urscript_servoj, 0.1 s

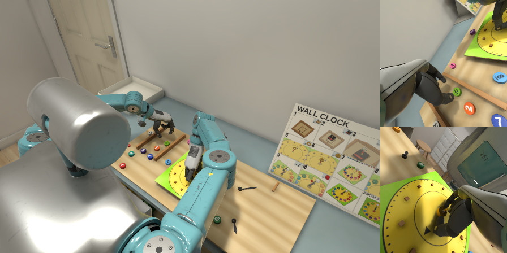R joints 93 -8 -95 44 113 -108 -136, 471 -2 40, -1 2 -100, -98 -18 1, 17, tips 17 24 106, 17 69 108, 7 44 74. L joints 83 59 -76 109 63 -58 30, 557 235 81, 0 0 -100, -91 42 0, 21, tips 15 -22 124, 15 -72 126, 6 -44 74. Torso joints 227. Base. Camera -8 -421 801, 58 52 -62, 64 -77 -4
servoj([1.6240, -0.1338, -1.6660, 0.7685, 1.9767, -1.8903, -2.3822]) # right
rq_move(210) # right
set_thumb([0.017, 0.024, 0.106]) # right
set_index([0.017, 0.069, 0.108]) # right
set_middle([0.007, 0.044, 0.074]) # right
servoj([1.4539, 1.0266, -1.3338, 1.9088, 1.1000, -1.0099, 0.5174]) # left
rq_move(200) # left
set_thumb([0.015, -0.022, 0.124]) # left
set_index([0.015, -0.072, 0.126]) # left
set_middle([0.006, -0.044, 0.074]) # left
set_torso([0.227])
set_base([0.000, 0.000, 0.0000])

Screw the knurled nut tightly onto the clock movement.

servoj([1.6611, -0.1995, -1.7543, 0.7523, 1.9371, -1.9396, -2.5918]) # right
set_thumb([0.017, 0.024, 0.107]) # right
set_middle([0.007, 0.044, 0.073]) # right
servoj([1.4551, 1.0268, -1.3329, 1.9097, 1.1010, -1.0107, 0.5175]) # left
set_thumb([0.015, -0.021, 0.124]) # left
set_index([0.015, -0.072, 0.125]) # left
set_middle([0.006, -0.044, 0.075]) # left
